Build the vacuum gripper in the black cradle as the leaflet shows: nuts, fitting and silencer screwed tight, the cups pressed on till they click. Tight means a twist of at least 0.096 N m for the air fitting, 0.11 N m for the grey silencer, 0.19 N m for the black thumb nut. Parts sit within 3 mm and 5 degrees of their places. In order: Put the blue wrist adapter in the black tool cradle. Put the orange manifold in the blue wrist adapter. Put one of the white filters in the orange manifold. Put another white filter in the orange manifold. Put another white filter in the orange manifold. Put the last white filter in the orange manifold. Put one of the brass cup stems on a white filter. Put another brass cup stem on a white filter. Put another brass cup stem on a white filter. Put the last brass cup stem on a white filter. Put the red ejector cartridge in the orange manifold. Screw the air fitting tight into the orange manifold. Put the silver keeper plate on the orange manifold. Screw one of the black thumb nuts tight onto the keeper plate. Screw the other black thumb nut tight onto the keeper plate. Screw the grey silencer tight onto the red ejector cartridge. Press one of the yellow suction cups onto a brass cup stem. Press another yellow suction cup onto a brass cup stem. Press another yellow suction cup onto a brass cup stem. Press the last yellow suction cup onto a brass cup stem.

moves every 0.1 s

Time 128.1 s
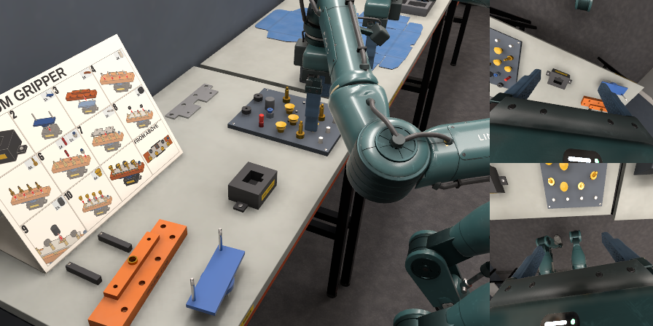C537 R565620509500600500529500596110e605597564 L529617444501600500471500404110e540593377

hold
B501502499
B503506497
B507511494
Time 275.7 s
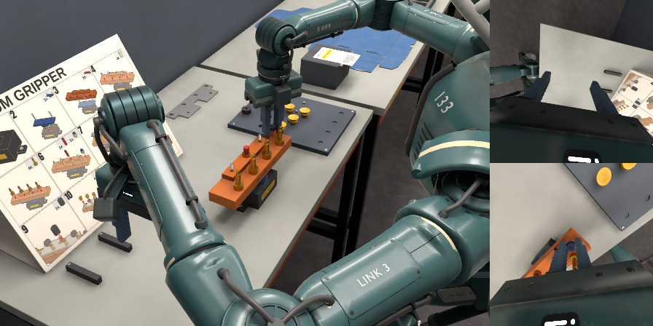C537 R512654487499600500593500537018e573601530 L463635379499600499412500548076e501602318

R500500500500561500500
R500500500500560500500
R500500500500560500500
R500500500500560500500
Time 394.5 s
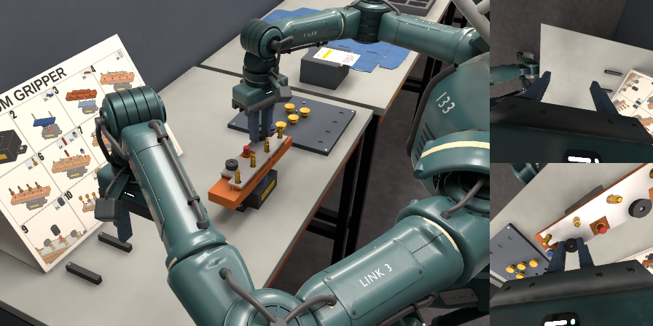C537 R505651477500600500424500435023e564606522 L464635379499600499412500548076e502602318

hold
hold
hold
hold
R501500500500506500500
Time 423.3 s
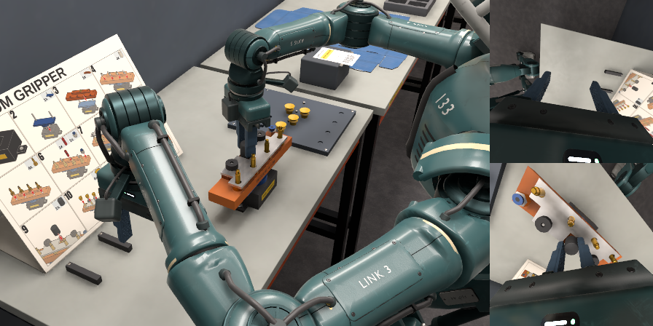C537 R498650464500600501544501410024e555604511 L464635379499600499412500548076e502602318

R500500500
R500500500499501500500
R500500500499516500500
R500500500500535500500
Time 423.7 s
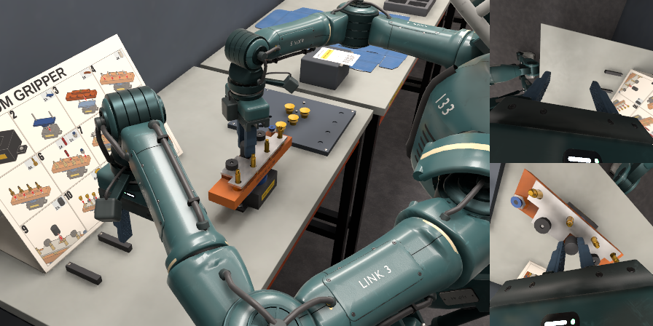C537 R498650464500600500531500405024e555604512 L464635379499600499412500548076e502602318

R500500500500546500500
R500500500500548500500
R500500500500539500500
R500500500500529500500
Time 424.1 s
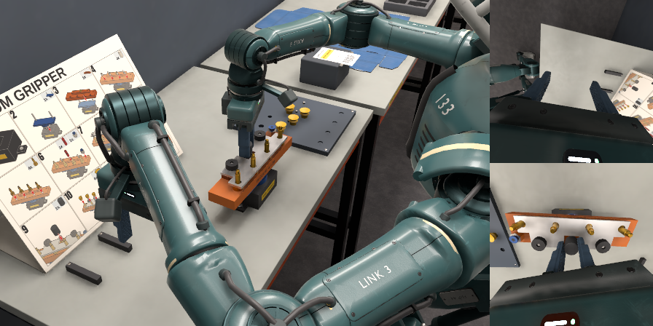C537 R498650464500600500471500404024e555604511 L464635379499600499412500548076e502602318

R500500501500522500500
R500500501500520500500
R500500501500520500500
R500500500500520500500
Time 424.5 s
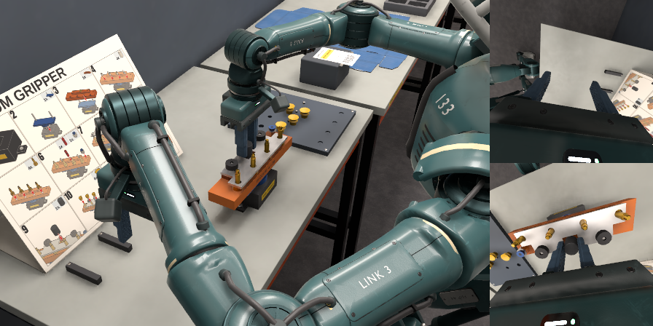C537 R498650464500600500444500417024e555604511 L464635379499600499412500548076e502602318

R500500500500520500500
R500500501500520500500
R500500501500520500500
R500500501500521500500
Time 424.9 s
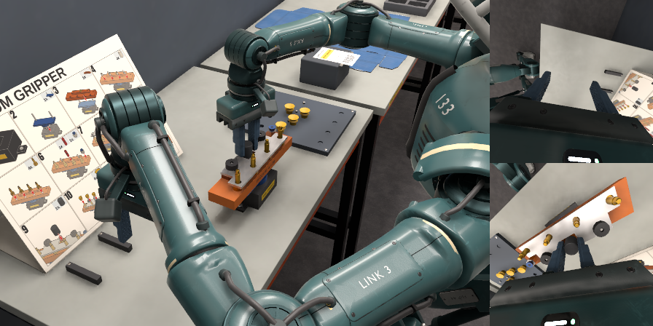C537 R498650464500600500423500437024e555604511 L464635379499600499412500548076e502602318

R500500501500521500500
R500500501500520500500
R500499501500520500500
R500499501500520500500
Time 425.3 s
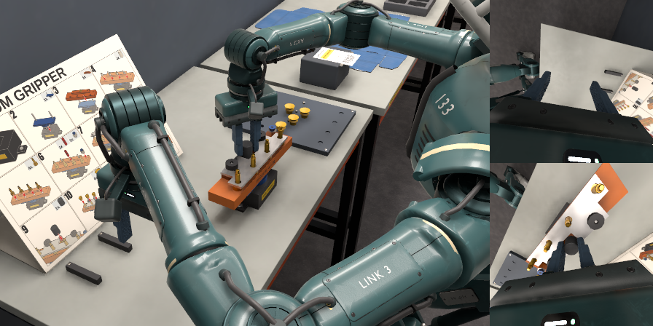C537 R498650464500600500408500462024e555604511 L464635379499600499412500548076e502602318

R500499501501520500500
R500499501501520500500
R500499501500517500500
R500500500500499500500
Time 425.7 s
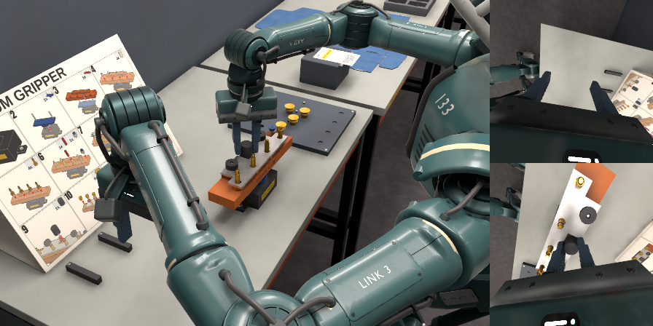C537 R498650464500600500401500484024e555604511 L464635379499600499412500548076e502602318

hold
hold
hold
hold
R500500500500506500500
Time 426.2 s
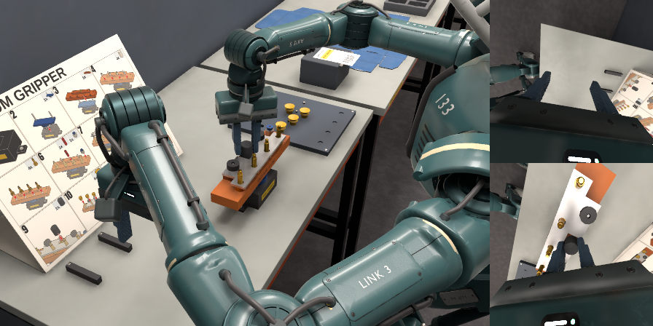C537 R498650464500600500402500479024e555604511 L464635379499600499412500548076e502602318

R500500500500512500500
R500500500500510500500
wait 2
R500500500500501500515
R500500500500501500507
hold
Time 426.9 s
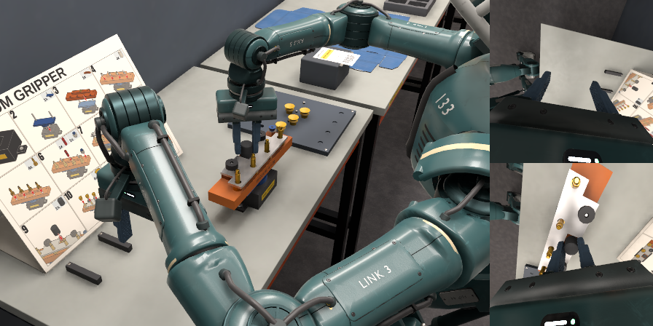C537 R498651464500600500401500489024e555604511 L464635379499600499412500548076e502602318

hold
hold
hold
hold
hold
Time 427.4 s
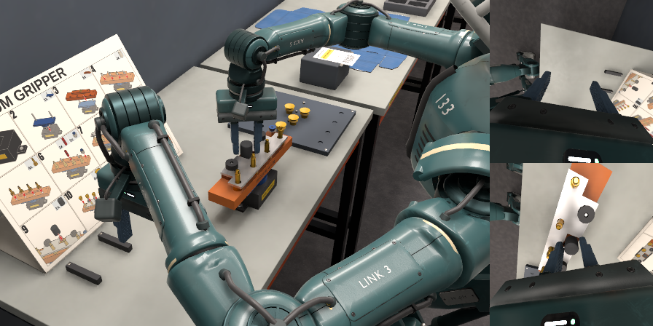C537 R498651464500600500401500490031e555604511 L464635379499600499412500548076e502602318

R500492500
R500484500
R501481502500499500500
R502483505500496500508
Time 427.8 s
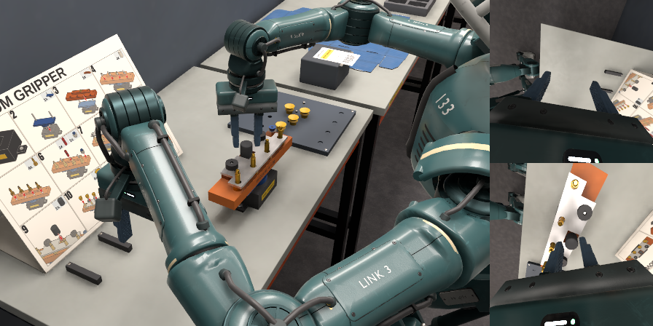C537 R498645464500600500401500489031e555602511 L464635379499600499412500548076e502602318

R503489508500484500500
R504495510500470500500
R506500515500457500500
R508502520500449500500
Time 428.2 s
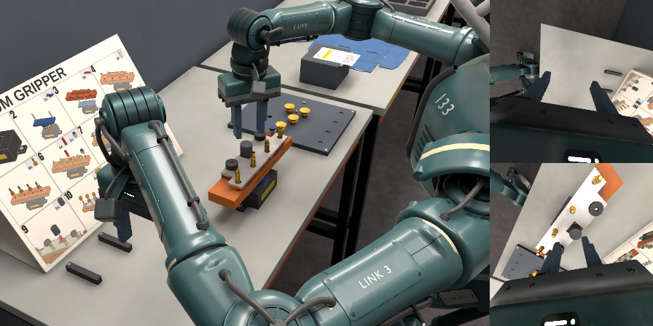C537 R500642469500600500412500452039e557600514 L464635379499600499412500548076e502602318

R509503523500446500500
R509502523500445500500
R509502522500444500500
R509502522500444500500
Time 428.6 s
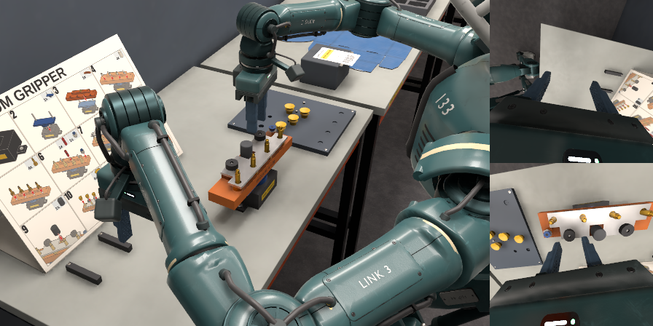C537 R504643478500600500472500404039e563602521 L464635379499600499412500548076e502602318

R509503523500446500500
R509503523500447500500
R508504521500450500500
R507506519500452500500
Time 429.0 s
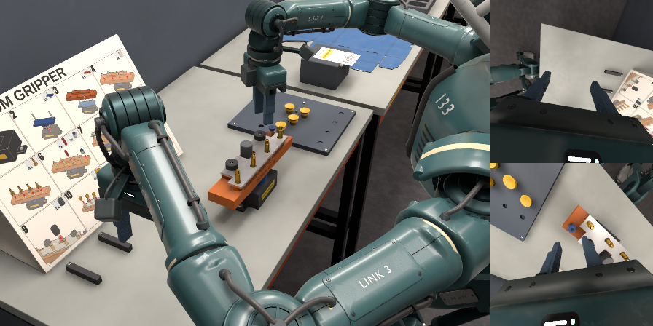C537 R508645487500600500546500411039e570603527 L464635379499600499412500548076e502602318

R507508517500453500500
R507508516500454500500
R506508516500459500500
R506509515500463500500
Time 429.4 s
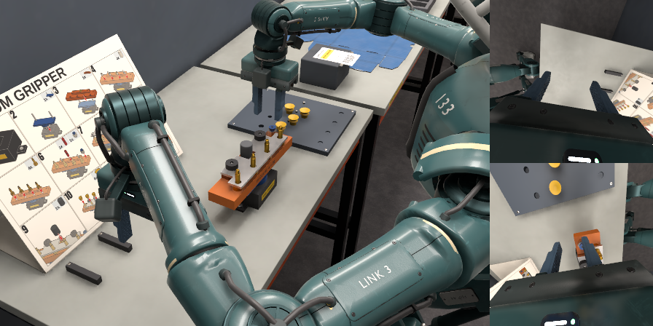C537 R510648494500600500590500457039e575605530 L464635379499600499412500548076e502602318

R507512517500459499500
R508515521501452499500
R509516523500447500500
R509516523500445500500
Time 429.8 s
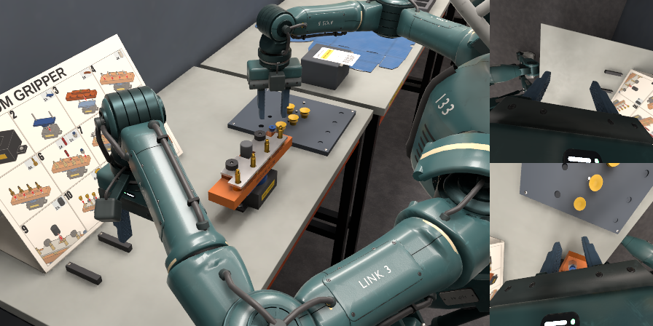C537 R514654502500600500598500522039e581608534 L464635379499600499412500548076e502602318

R509516523500444500500
R509516522500445500500
R509515521500448500500
R508513519500452500500
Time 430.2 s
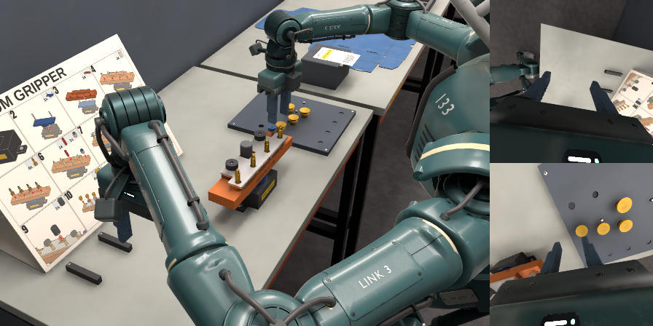C537 R518660512500600500554500584039e588610537 L464635379499600499412500548076e502602318

R505509513500461500500
R503507508500472499500
R502507505500485499500
R502508505500495500500
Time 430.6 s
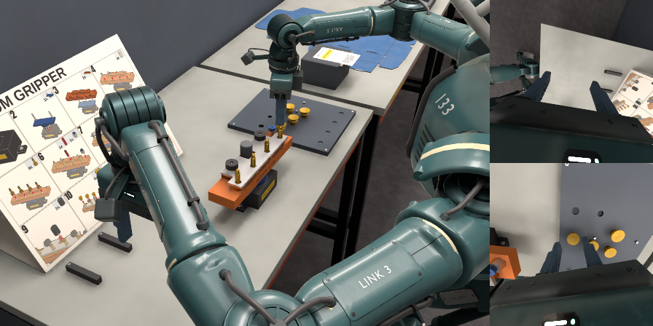C537 R519664516500600500514500599039e590611538 L464635379499600499412500548076e502602318

R501506503
hold
hold
hold
hold
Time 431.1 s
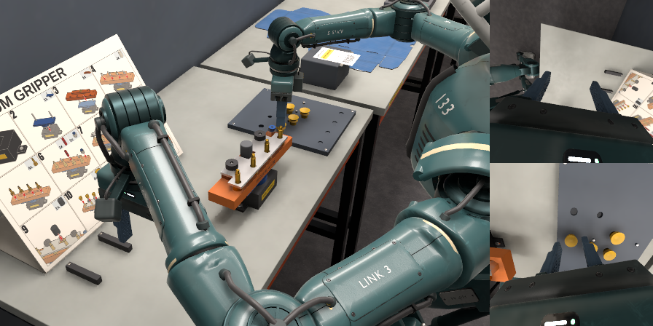C537 R519665517500600500514500599039e591612538 L464635379499600499412500548076e502602318

R500506500
R500513500
R500516500
R500513500
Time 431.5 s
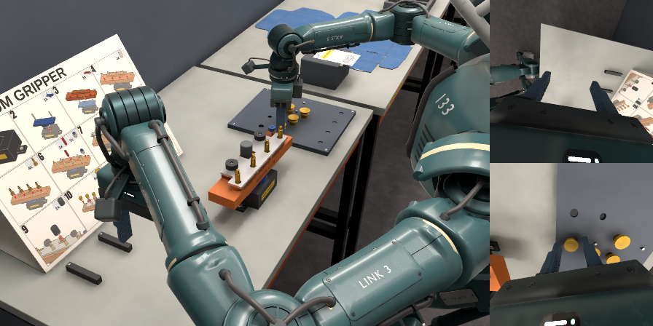C537 R519670517500600500514500599039e591614538 L464635379499600499412500548076e502602318

R500507499
hold
hold
R500500500500499500461
hold
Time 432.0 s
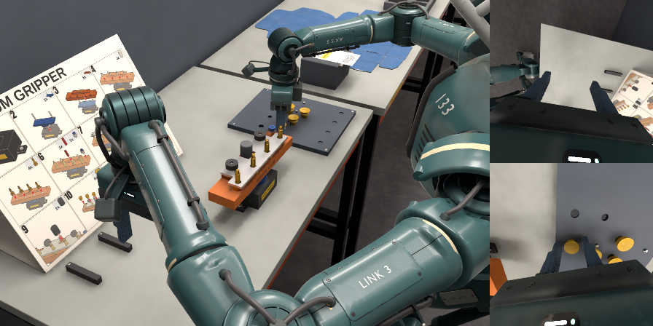C537 R519671517500600500513500599039e591614538 L464635379499600499412500548076e502602318

R500500500500500500500
hold
hold
hold
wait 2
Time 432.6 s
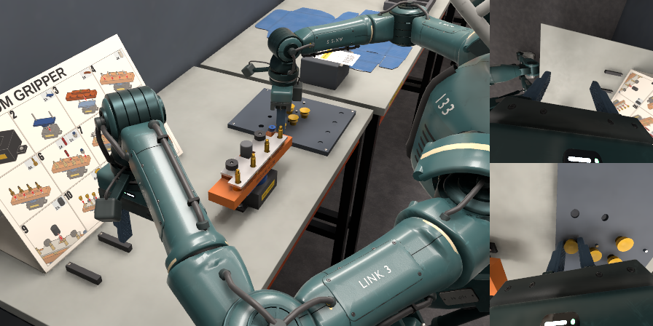C537 R519671517500600500513500599024e591614538 L464635379499600499412500548076e502602318

R500492500
R499482498
R496472488500502500500e493485499
R493467475500504500500
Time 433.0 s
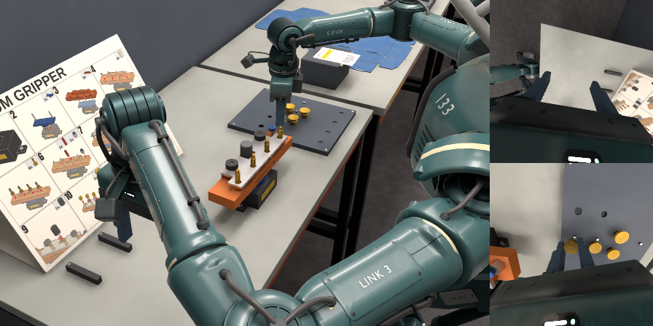C537 R518663513500600500515500599024e590611538 L464635379499600499412500548076e502602318

R490464465500506500500
R489465459500506500500
R488466457500507500500
R488469455500507499500
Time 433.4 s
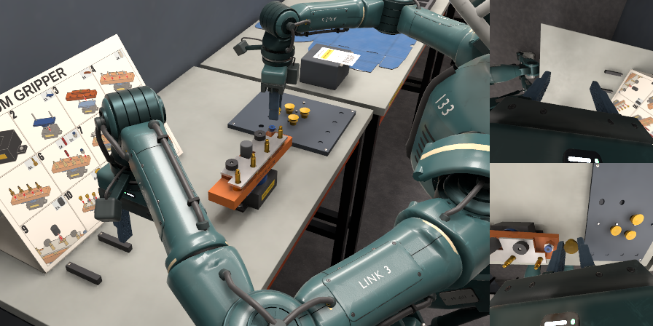C537 R514649496500600500525500597024e580605533 L464635379499600499412500548076e502602318

R486473452500507499500
R485479450500508500500
R485486448500508500500
R486491447500508500500
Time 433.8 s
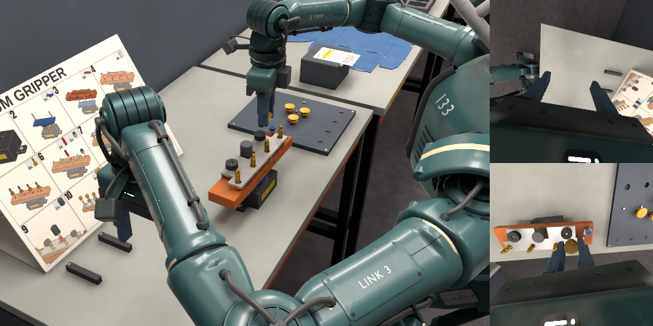C537 R507641475501600501535499594024e565600523 L464635379499600499412500548076e502602318

R486495448499508501500
R487498452499508501500
R489499463500507500500
R493501473500505500500
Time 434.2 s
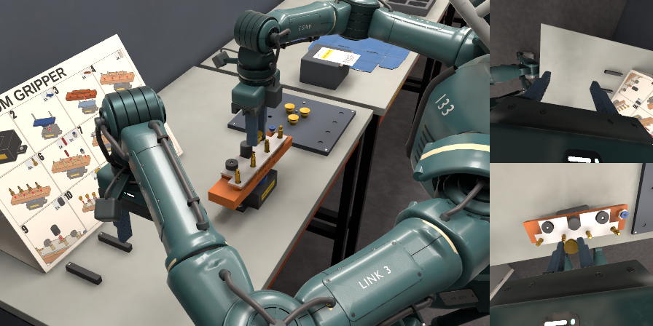C537 R502640457501600501545499589024e554598510 L464635379499600499412500548076e502602318

R496505484
R498508492
R499506497
hold
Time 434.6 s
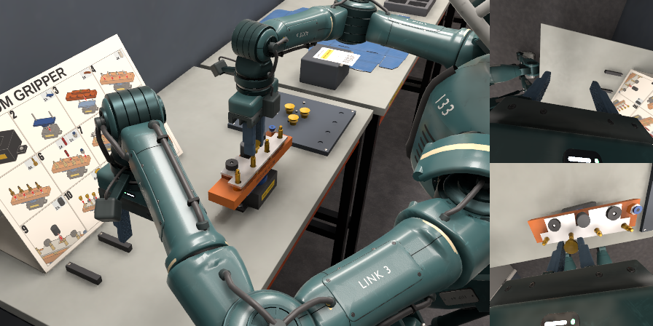C537 R501642454500600500546500589024e552599507 L464635379499600499412500548076e502602318

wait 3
R500500500
hold
hold
R500501500
R500502501
R499503501
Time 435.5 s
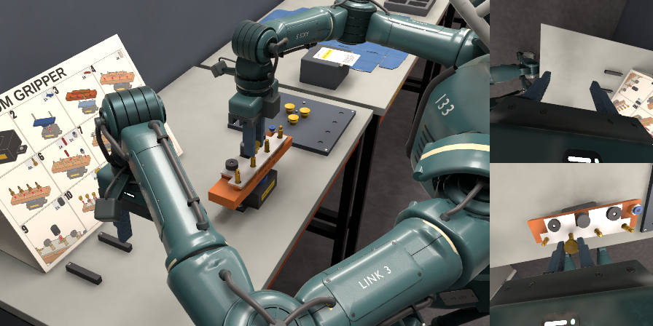C537 R501642454500600500546500589024e552600507 L464635379499600499412500548076e502602318

R499504501
R500505500
R501506500
R500506500
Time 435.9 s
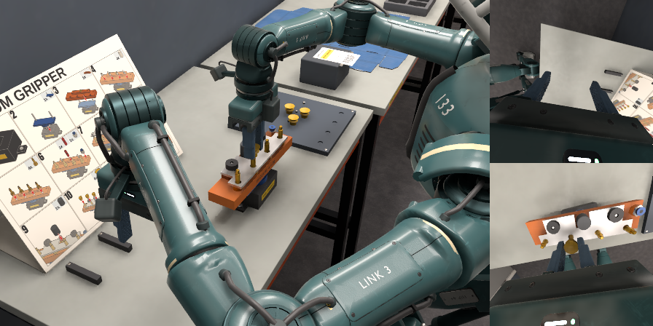C537 R501645454500600500546500589024e552601507 L464635379499600499412500548076e502602318

R500506500
R500504500
hold
R500502500
hold
hold
R500500500
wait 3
R500500500500500500514
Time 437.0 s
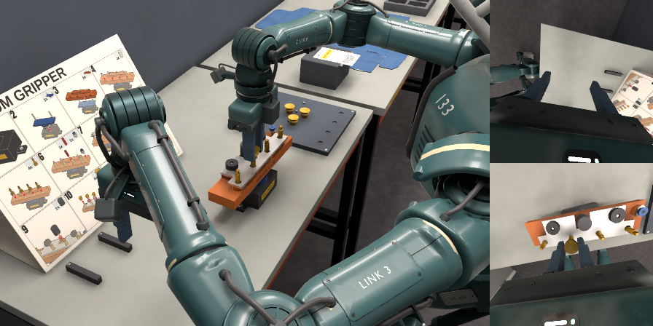C537 R501646454500600500546500589024e552601507 L464635379499600499412500548076e502602318

R500500500500500500509
hold
hold
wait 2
R500494500
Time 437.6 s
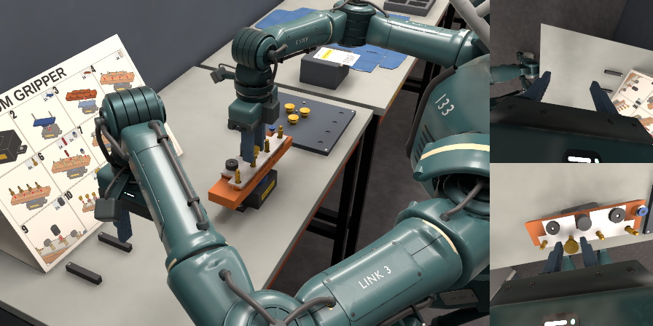C537 R501645454500600500546500589033e552601507 L464635379499600499412500548076e502602318

R500488500
R501484502
R502485506500499500506
R506490517500498500500
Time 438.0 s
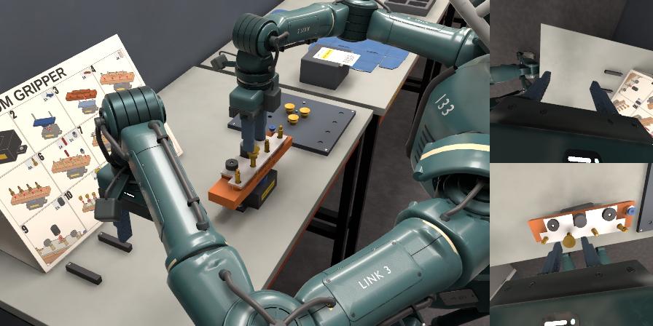C537 R502639456500600500545500589039e553598508 L464635379499600499412500548076e502602318

R510497528500496500500
R514501540500495500500
R517503547500494500500
R518505550500493500500
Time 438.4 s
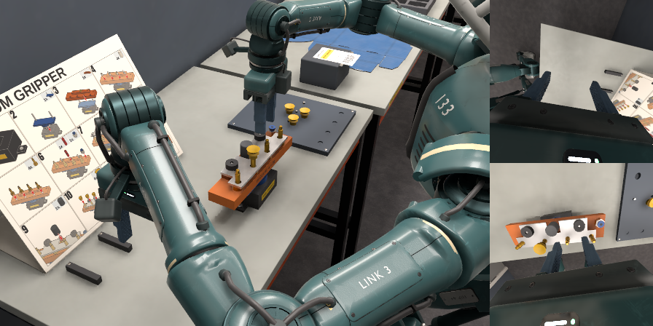C537 R508640473500600500538500592039e562599519 L464635379499600499412500548076e502602318

R518507550500493500500
R518511549500493499500
R518515548500493499500
R517520547501493500500
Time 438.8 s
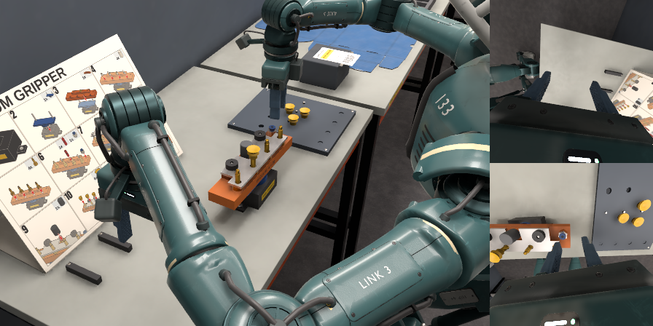C537 R516645493500600500528500596039e576603531 L464635379499600499412500548076e502602318

R516524545501494500500
R515526544500494500500
R515527543500494499500
R515526542500494500500
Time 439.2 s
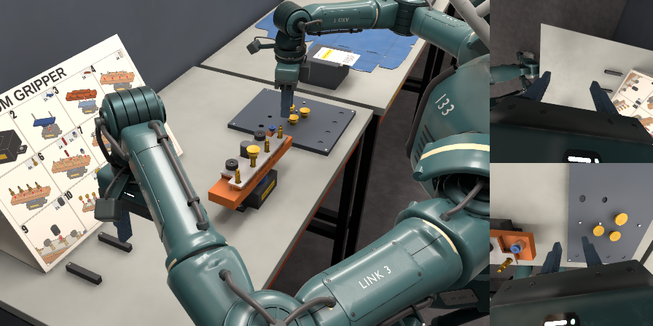C537 R523656511500600500519500598039e590608538 L464635379499600499412500548076e502602318

R514524538500495500500
R512520531501496500500
R508515523501496500500
R505512514
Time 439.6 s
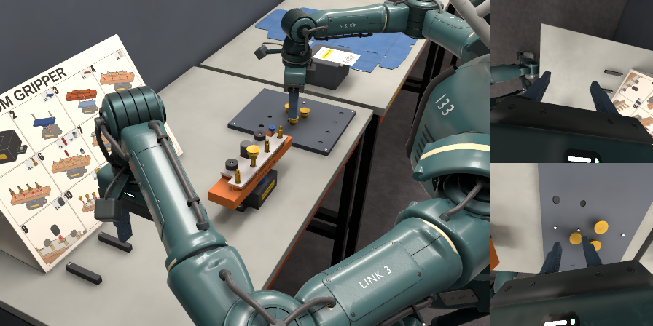C537 R527664524500600500513500599039e599611541 L464635379499600499412500548076e502602318

R503510508
R502506503
hold
hold
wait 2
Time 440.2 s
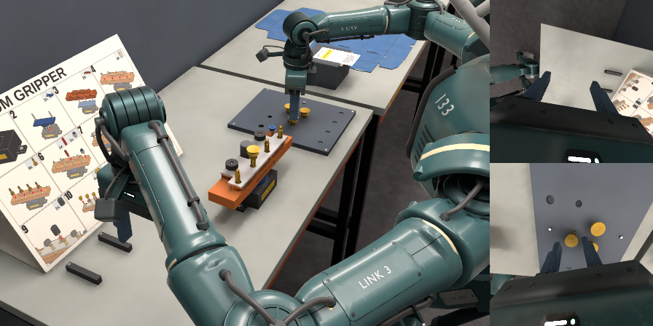C537 R528666525500600501513500599039e600612541 L464635379499600499412500548076e502602318

R499506500
R499512500
R500515500
R500512500
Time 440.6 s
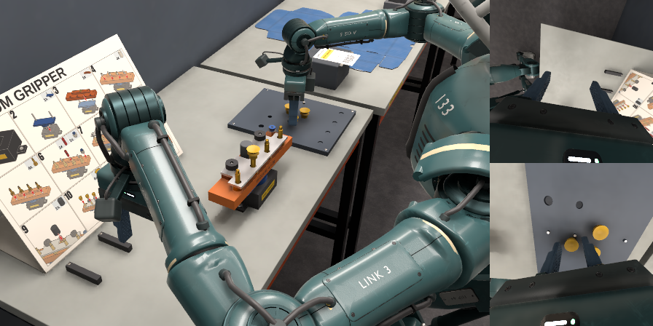C537 R528670525500600501513499599039e600613541 L464635379499600499412500548076e502602318

R500507500
R500503500
hold
R500500500500500500461
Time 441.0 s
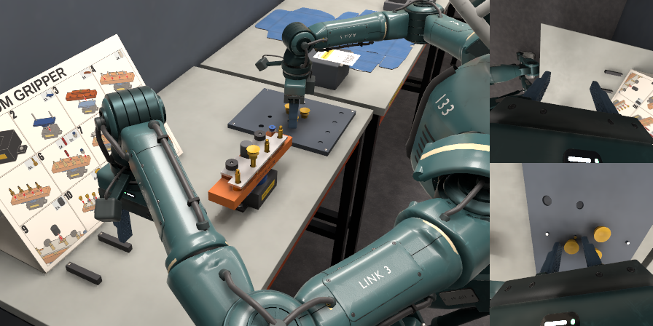C537 R528672525500600501513499599039e600614541 L464635379499600499412500548076e502602318

hold
hold
hold
hold
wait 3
